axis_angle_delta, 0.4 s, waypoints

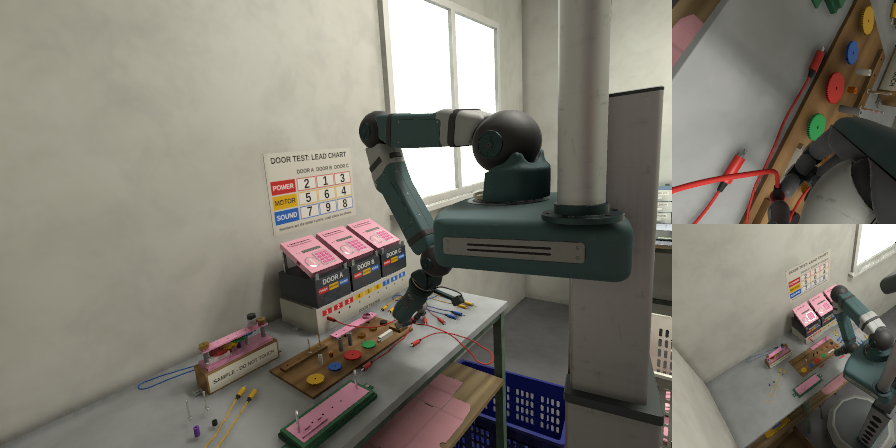R 328 -124 70, 19 -69 -69, 66 61 -43, 1, tips 18 35 106, 18 57 108, 7 45 62. Camera -76 733 527, 58 -79 -18, -81 -57 -10

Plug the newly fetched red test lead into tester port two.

position: -0.1 3.6 0.0; rotation: -0.08 0.64 0.77 48.1; gripper: 0.1; thumb: 0.0 0.5 -0.2; index: 0.1 -0.5 -0.3; middle: 0.0 -0.1 0.1
